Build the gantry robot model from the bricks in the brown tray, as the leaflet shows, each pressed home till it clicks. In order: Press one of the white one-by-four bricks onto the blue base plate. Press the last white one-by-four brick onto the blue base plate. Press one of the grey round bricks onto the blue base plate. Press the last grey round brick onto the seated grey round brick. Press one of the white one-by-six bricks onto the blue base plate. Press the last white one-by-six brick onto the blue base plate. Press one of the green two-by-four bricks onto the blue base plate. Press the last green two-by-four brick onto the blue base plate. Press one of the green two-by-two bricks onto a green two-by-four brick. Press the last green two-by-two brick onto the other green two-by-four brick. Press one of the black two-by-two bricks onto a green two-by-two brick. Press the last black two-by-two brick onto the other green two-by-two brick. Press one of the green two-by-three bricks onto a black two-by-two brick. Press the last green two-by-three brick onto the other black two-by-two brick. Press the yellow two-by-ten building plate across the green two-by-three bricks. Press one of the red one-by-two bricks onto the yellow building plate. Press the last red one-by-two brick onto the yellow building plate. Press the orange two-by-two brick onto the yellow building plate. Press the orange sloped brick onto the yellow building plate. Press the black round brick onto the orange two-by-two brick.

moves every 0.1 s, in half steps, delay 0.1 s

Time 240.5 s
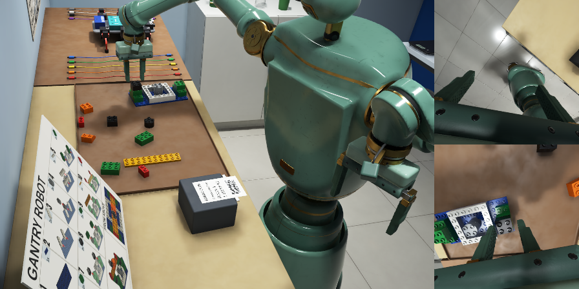C534 R447664573501600500409500458047e504591613 L580629392500600500434500575110e649596382

R479510419500514498500e443666469
R478518425500516500500e450678450
R472522420500512502500e449632427
R474524412502512502500e450588417
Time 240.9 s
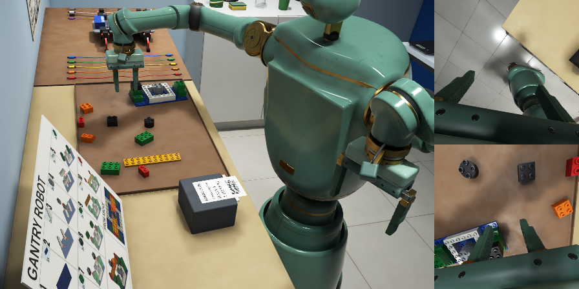C534 R442666556501600499406501467047e493621606 L580629392500600500434501575110e649596382

R473524405502512502500
R478526421502510502500
R484524444500508502500
R493514470
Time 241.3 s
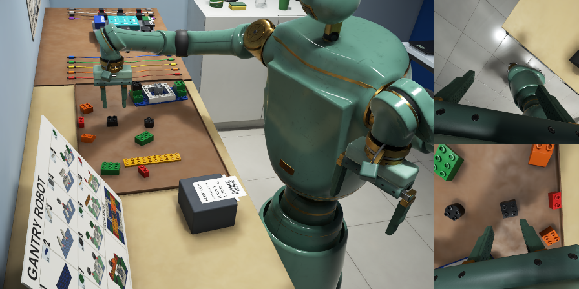C534 R436672538500600500403500475047e483635589 L580629391501600500434501575110e649596382

hold
R500500498
hold
R500502500
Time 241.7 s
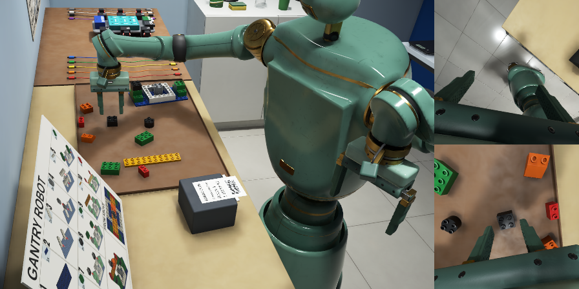C534 R435674534500600500403500477047e482637586 L580629392500600500434500575110e649596382

R502514502500498500500
R502528502500496500500
R502532502
R502528502
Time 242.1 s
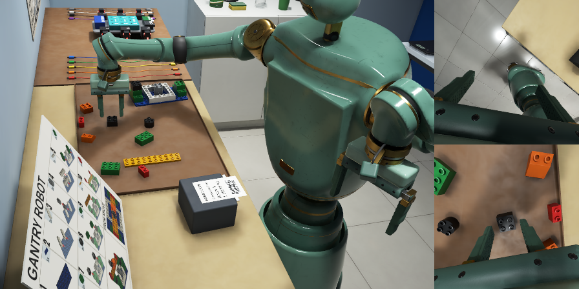C534 R435678535500600500403500475047e483640586 L580629392500600500434500575110e649596382

R500518500
R500508500
hold
R502500500
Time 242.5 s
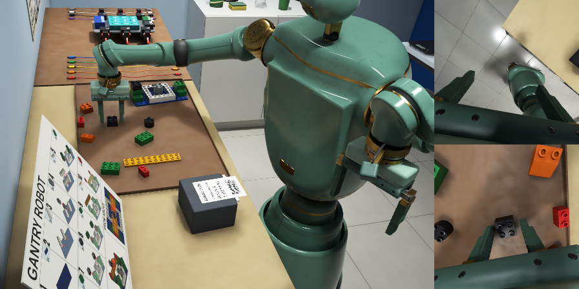C534 R435681535500600500403500475047e484641586 L580629392500600500434500575110e649596382

hold
R500500500500500500460
R500500500500500500460
R500498500500500500463
hold
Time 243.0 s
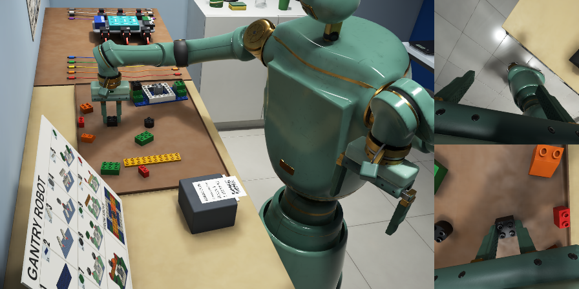C534 R435682535500600500403500475031e484642586 L580629392500600500434500575110e649596382

hold
hold
R517488519500498500500
R533474541500496500500
R553468567500494500500e537454582
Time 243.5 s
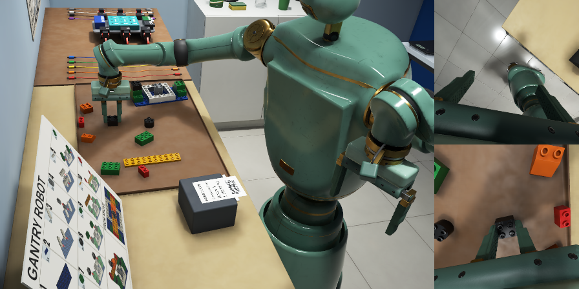C534 R436681536500600500403500475030e484640588 L580629391501600500434500575110e649596382

R566470584500492498500
R559476574500494498500e550388593
R545480553500494498500e531340561
R535482541500494498500e523316527
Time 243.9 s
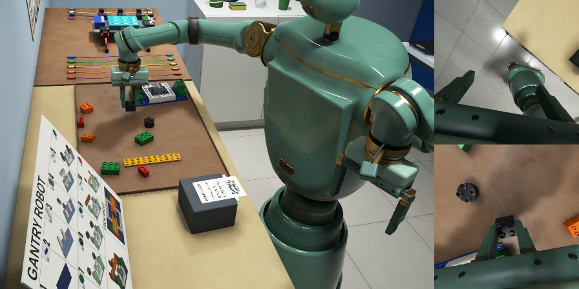C534 R448675551499600500404499471030e494624607 L580629392500600500434500575110e649596382

R533482541498494500500
R546478558498492500500e553368510
R564472581500492502500e582388519
R576470594500492500500e599406523
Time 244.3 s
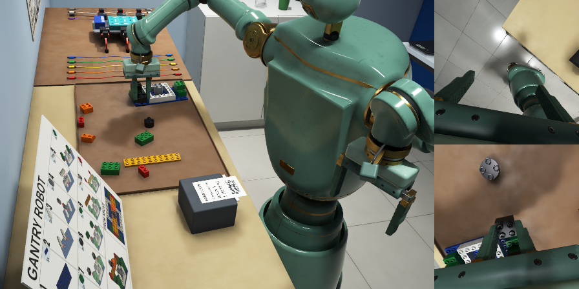C534 R456671561500600500406500466030e501590611 L580629392501600500434500575110e649596382

R578474596500490498500
R578480596502490498500
R576484594502492498500
R564492579500492498500
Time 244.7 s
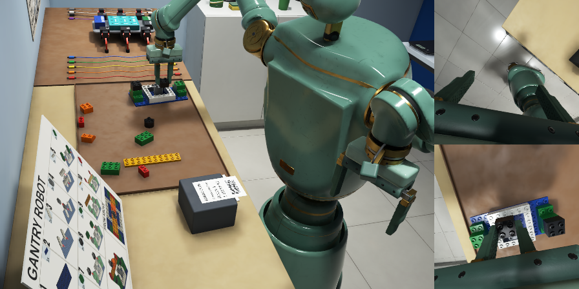C534 R473666581499600500408499460030e524573616 L580629392500600500434500575110e649596382

R550502560500494498500
R528506536
R510506514502498500500
R502504502
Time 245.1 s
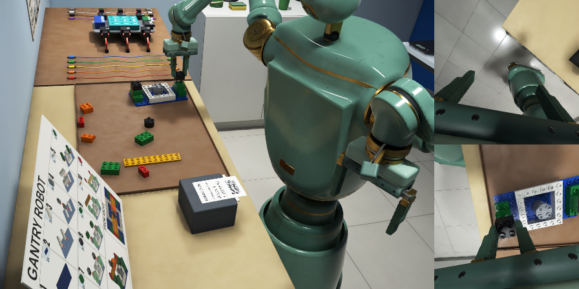C534 R484666594500600500410500457030e538570617 L580629392500600500434500575110e649596382

R500502500
hold
hold
R502506498498502498500
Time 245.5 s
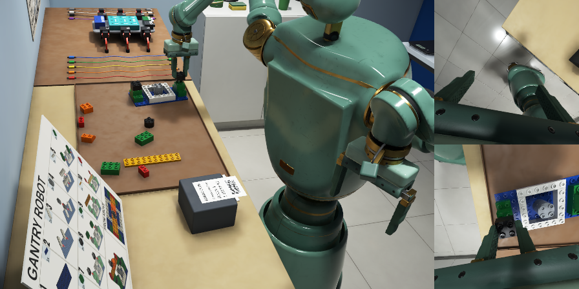C534 R484667594500600500410500456030e538570617 L580629392500600500434500575110e649596382

R503512496
R502512498498502498500
R502508498
R502506500
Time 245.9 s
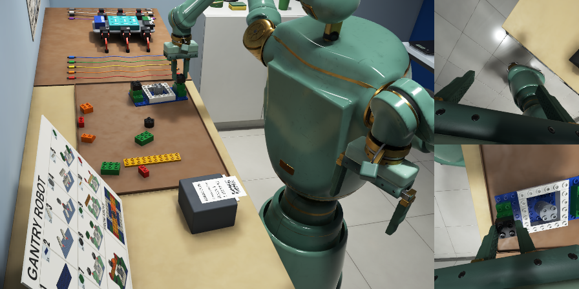C534 R484669594501600499410501457030e536571618 L580629392500600500434500575110e649596382

R500506500
R500508500
R500512500
R500518500
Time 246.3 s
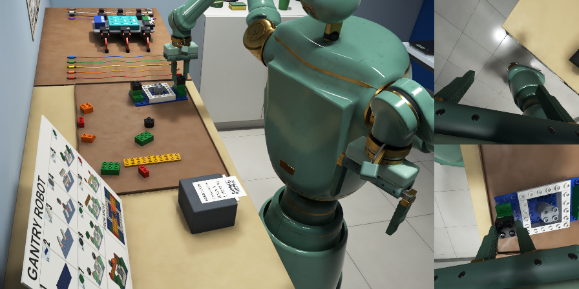C534 R484670593501600499410501457030e536572618 L580629392500600500434500575110e649596382

R500522500
hold
hold
R502512502
R502508502
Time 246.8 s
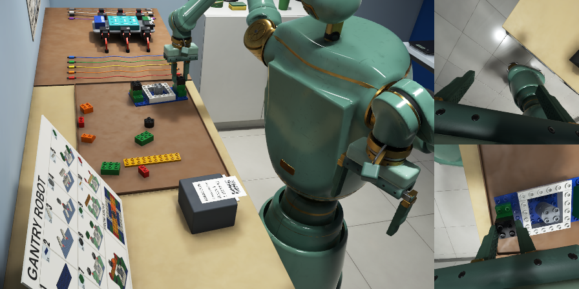C534 R484671593501600499410501457031e535572618 L580629391500600500434500575110e649596382

R500506500
hold
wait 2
R500500500500500500500
hold
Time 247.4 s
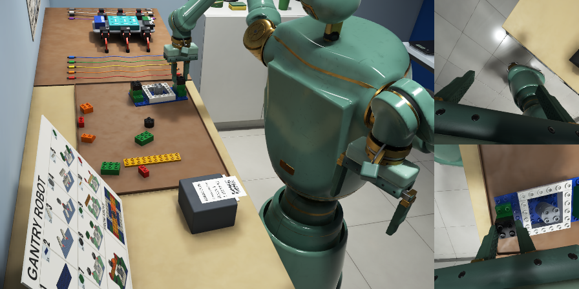C534 R484671593501600499410501457030e535572618 L580629392500600500434500575110e649596382

hold
hold
R500500500500500500515
R500500500500500500508
hold
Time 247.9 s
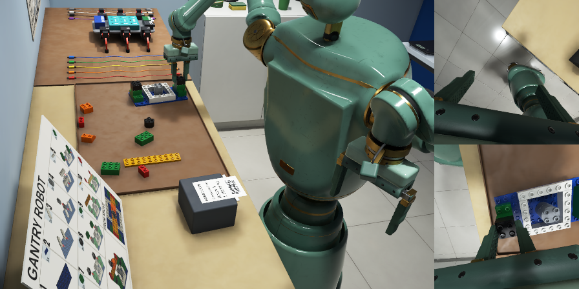C534 R484671593501600499410501457032e535572618 L580629392500600500434500575110e649596382

hold
R500490502
R502464502
R500452492500502500500
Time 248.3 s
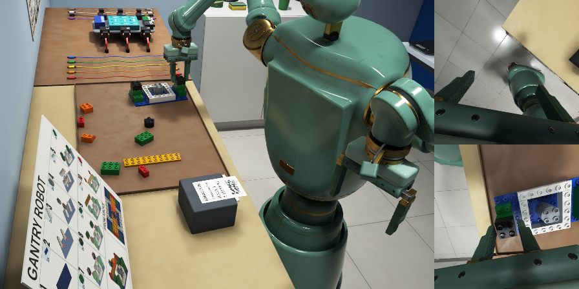C534 R484670594501600499410501457038e536572618 L580629392500600500434500575110e649596382

R494474466500512498500
R483498438498526498509
R473506407498538500500
R468506386500546500500
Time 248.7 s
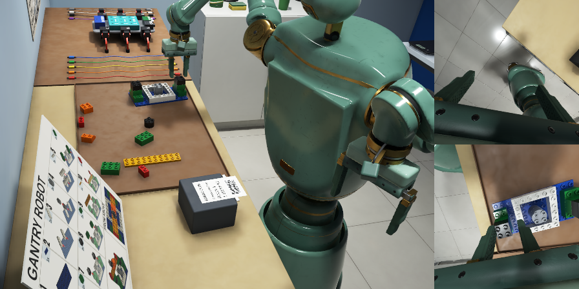C534 R482664586502600499406501466042e533568615 L580629392500600500434501575110e649596382

R469512374500550500500
R469516372498552500500
R467516374498552500500
R464516375498552500500
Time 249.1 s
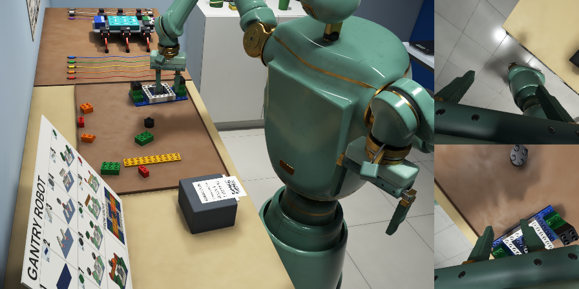C534 R475667561501600500400501502047e510568606 L580629392501600500434501575110e649596382

R464514377498554502500e408504405
R464514375498554502500e419486379
R465514373498550502500e433490371
R469516384498544502500e446510396
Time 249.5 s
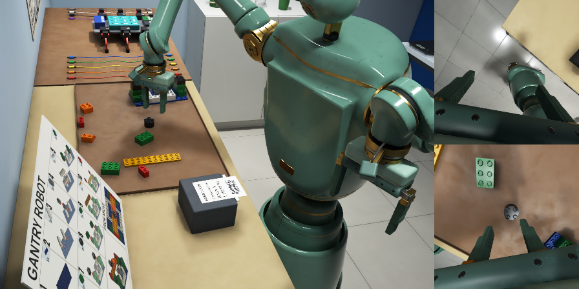C534 R467670534501600501409500540047e490569585 L580629392501600500434501575110e649596382

R476516410498536502500e458530433
R484512442496524501500e472530464
R491506474496512501500e488516490
Re496508499
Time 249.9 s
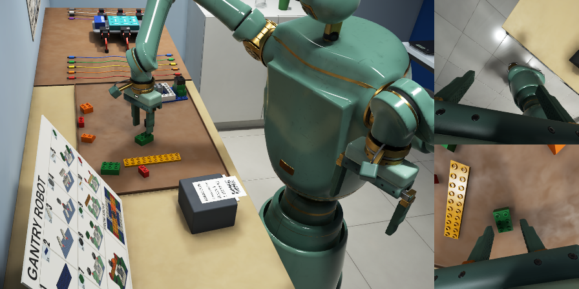C534 R462674513501600501423500564047e480574567 L580629392501600500434501575110e649596382

hold
hold
R504514501500496500500e493516505
R508528500e487528506
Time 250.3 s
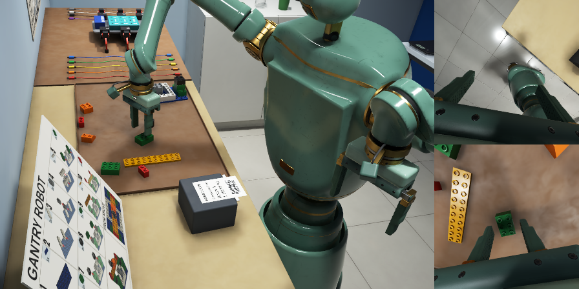C534 R462674513500600500424500564047e480574567 L580629392500600500434500575110e649596382

R506532501500498500500e486530499
R502528500
R500518502
R500508500
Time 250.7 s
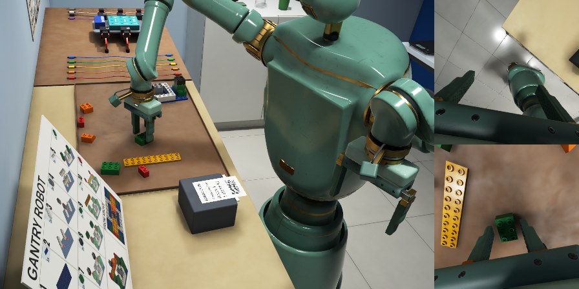C534 R463681513500600500422500563047e477579567 L580629392500600500434500575110e649596382

R502504500
hold
hold
R500498502500500500460
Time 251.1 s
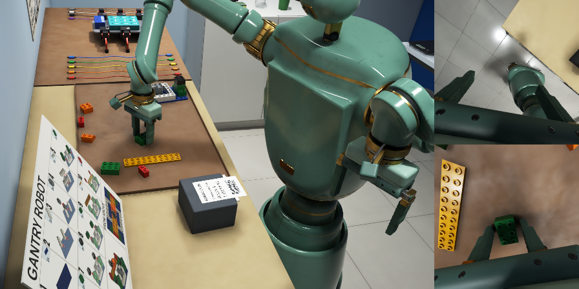C534 R463682513500600500422500563047e477580567 L580629392500600500434500575110e649596382

R500498502500500500460
R500498500500500500469
hold
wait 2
R495472526500504500500
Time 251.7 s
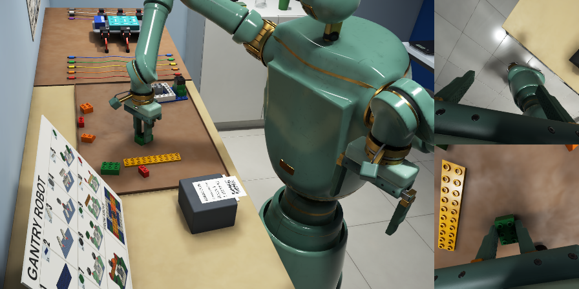C534 R463682513500600500422500563031e477580567 L580629392500600500434500575110e649596382

R488446553500510500500
R483446582500516500500
R478460606502520500500
R476468618502524500500
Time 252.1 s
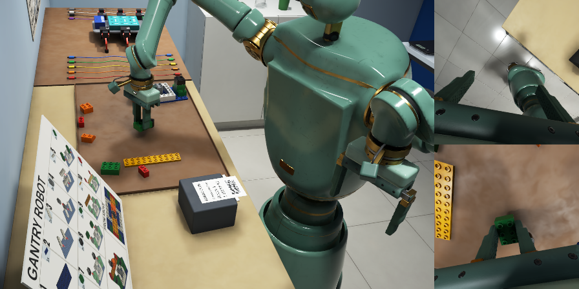C534 R460673523500600499427500568031e482578580 L580629392500600500434500575110e649596382

R476470620502524500500
R476470620502524498500
R476472618502524498500
R474472619502524498500
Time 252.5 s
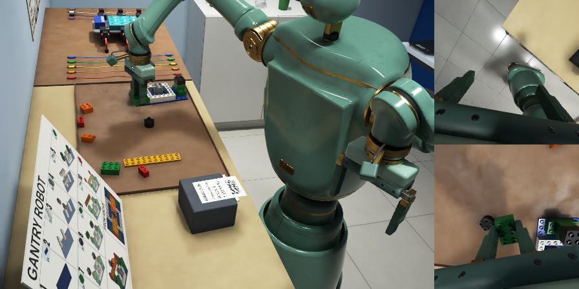C534 R455666548500600499440501580031e495582602 L580629392500600500434500575110e649596382

R474472615504522499500
R480478594504518501500
R487488567502514500500
R493500535
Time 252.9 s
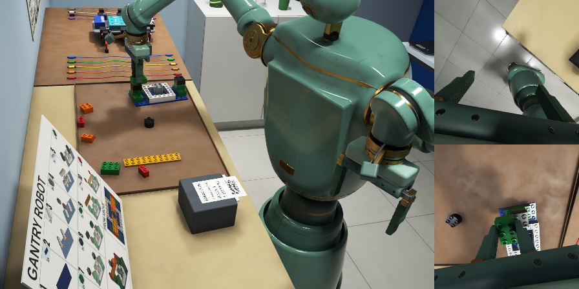C534 R449661571500600500453500588031e505579609 L580629392500600500434500575110e649596382

R498508512
R500508502
hold
hold
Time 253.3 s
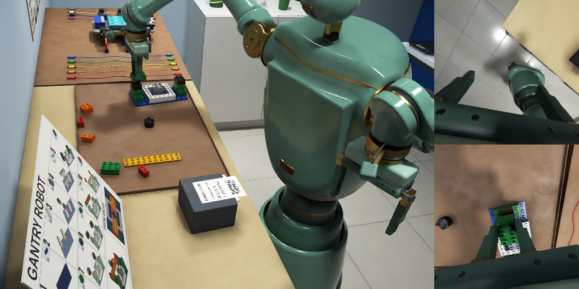C534 R449662576500600500456500590031e506579609 L580629392500600500434500575110e649596382

R502504502
R501510504
R500510502
R500508500502500500500
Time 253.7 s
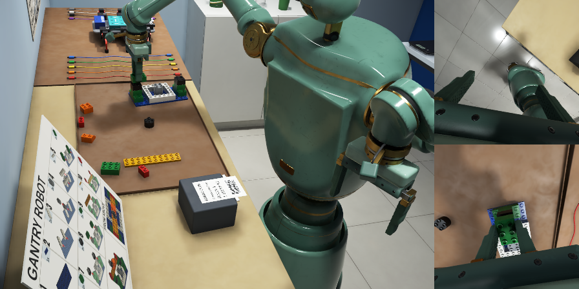C534 R449663577500600500456500590031e506579610 L580629392500600500434500575110e649596382

R500506500
R502506500
R502508500
R502512500
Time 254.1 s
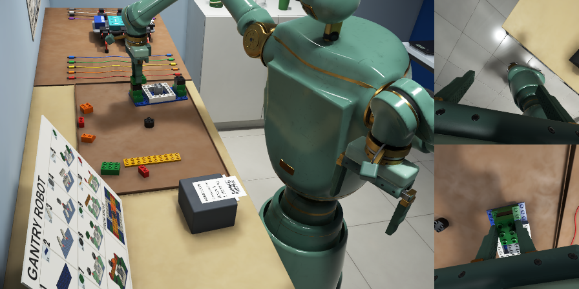C534 R449665577500600501456499590031e505580609 L580629392500600500434500575110e649596382

R502518500
R502524500
hold
hold
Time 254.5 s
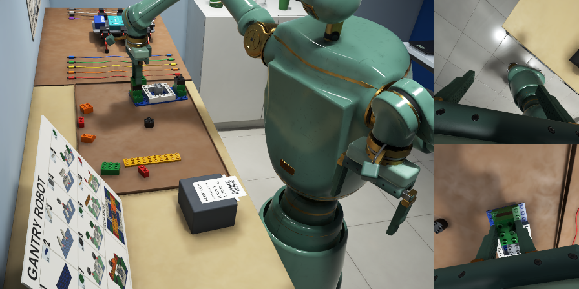C534 R449666577499600501456499590031e505581610 L581629392500600500434500575110e649596382

R502514500
R502508500
R502506500
hold
hold
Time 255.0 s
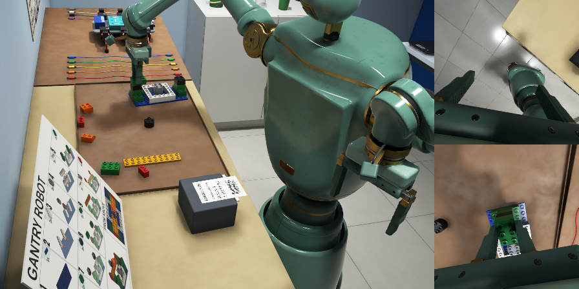C534 R448666577499600501456499590030e505580609 L580629392500600500434500575110e649596382

R500500500500500500500
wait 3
R500500500500500500514
R500500500500500500508
hold
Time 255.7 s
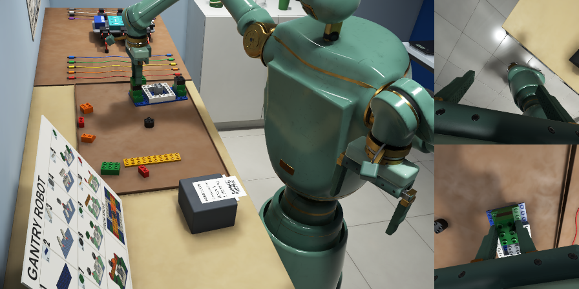C534 R448666576499600501456499590043e505580609 L580629392500600500434500575110e649596382

hold
R502488500
R502464500498500498500
R501454492498502498500
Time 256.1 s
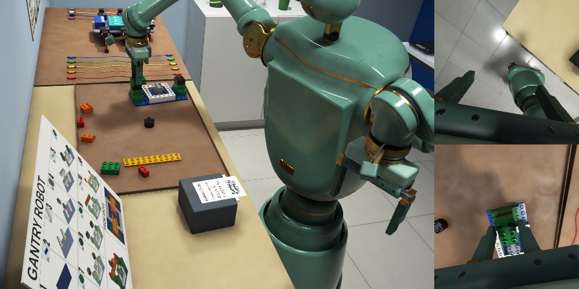C534 R448665576499600501456499590038e505580609 L580629392500600500434501575110e649596382

R501472472500504500500
R501494443500506500509
R500504413500510500500
R500508394500512500500
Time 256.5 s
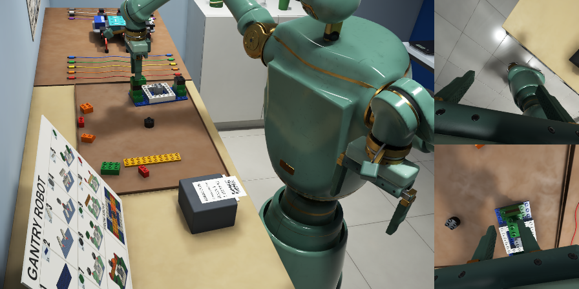C534 R449659570500600501459499591047e504577607 L580629392500600500434501575110e649596382

R499512386498514500500
R497514384498514500500
R498516382498514500500
R498518382498514502500
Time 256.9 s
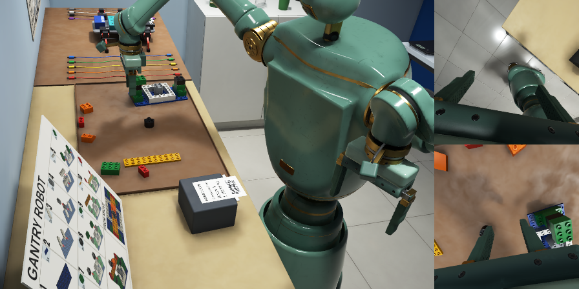C534 R448662543500600502469498595047e489574588 L580629392501600500434501575110e649596382

R500518380496512501500
R500516380496512499500e458510411
R498516382498514500500e457534425
R497516384498514502500e458548429
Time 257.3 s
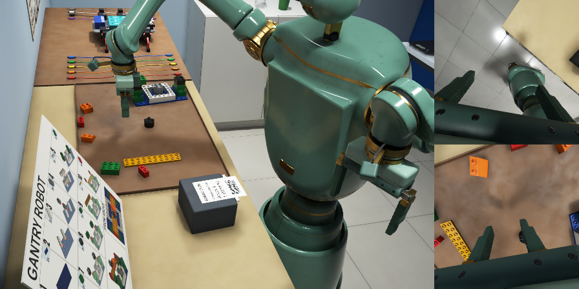C534 R448666520500600501477499597047e481573572 L580629392501600500434501575110e649596382

R495516383496514501500e463552426
R496516381496514501500e470552423
R497518384498512502500e475550414
R498518394498510502500e484554422
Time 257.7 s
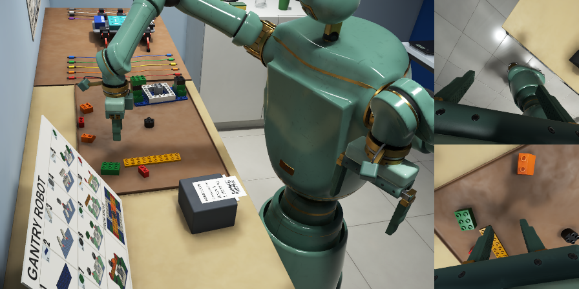C534 R448670495501600501487499599047e473584555 L580629392500600500434501575110e649596382

R499518418498508502500e484570446
R498514447498508502500e487570473
R496506479e492544490
hold
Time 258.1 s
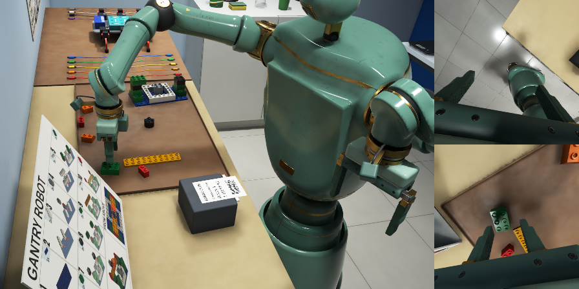C534 R448674476500600500493500600047e470597542 L580629391500600500434500575110e649596382

hold
R500498500
R502506500500498500500
R507514497
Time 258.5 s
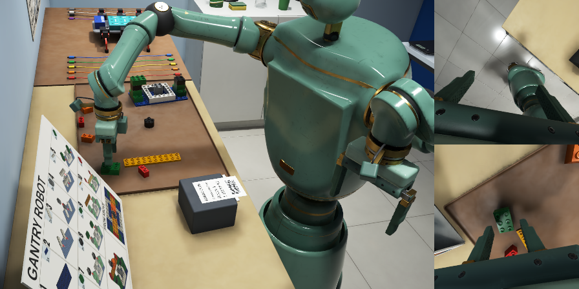C534 R447674475500600500494500600047e470599542 L580629392500600500434500575110e649596382

R507514497500498500500
hold
hold
hold
hold
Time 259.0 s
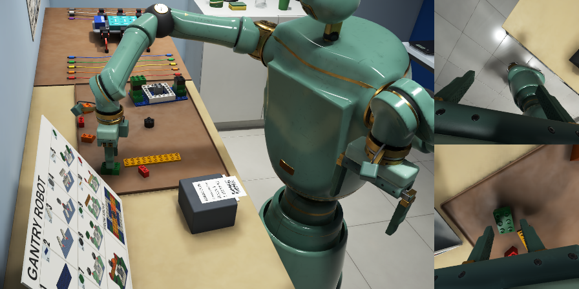C534 R448676475500600500492500600047e470600542 L580629392500600500434500575110e649596382

R502500500 L500500500
R502502500 L500502500e496508497
R500504500 L500504500e496510497
R500506502 L502506500e498508500
R500506502 L502506502e502506500
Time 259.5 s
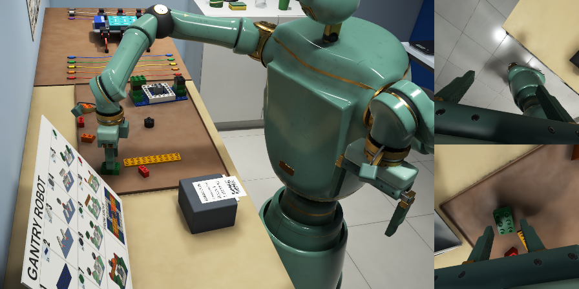C534 R448677475500600500492500600047e470601542 L580630391501600500434501575110e648597382

R500508500 L502508502e498508500
R500506500 L500508500e498512498
R502508500 L500508500e498508500
R502508500e498500498 L500508502
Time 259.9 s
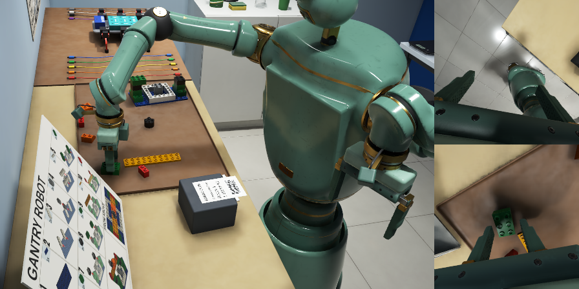C534 R448679475500600500493500600047e469603542 L580632391501600500434500575110e648599382

R502508500e499496494 L502506502
R500504500 L502506500
R500504500 L500506500
R500504500 L500504502
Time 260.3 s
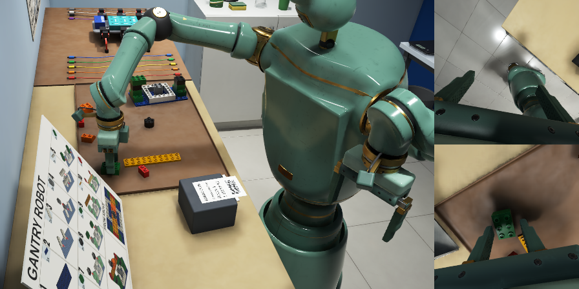C534 R448681475500600500493500600047e469603541 L580633391500600500434500575110e648601382

Re498502500 Le502500500
L502502500
hold
hold
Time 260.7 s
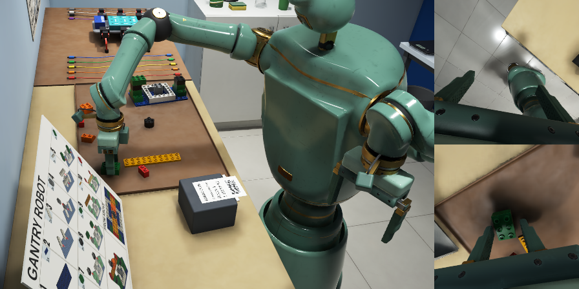C534 R448681475500600500492500600047e468603541 L580634391501600500434500575110e649601382

R502498502
hold
hold
R502500498500498500500
R505498497
